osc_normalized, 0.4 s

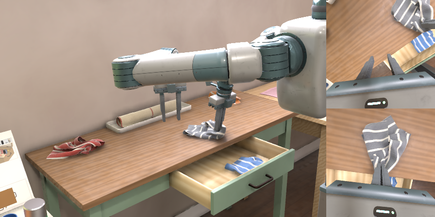R 531 -41 918, 18 0 -98, -1 -100 0, 3. L 563 212 1028, 0 -1 -100, -51 -86 1, 51. Base. Camera -589 1182 1622, 73 -59 -34, -64 -77 -4

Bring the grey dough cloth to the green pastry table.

[-0.093, -0.001, -0.047, 0.000, 0.000, 0.000, 0.97, 0.000, 0.000, 0.000, 0.000, 0.000, 0.000, 0.20, 0.000, 0.000, 0.000]
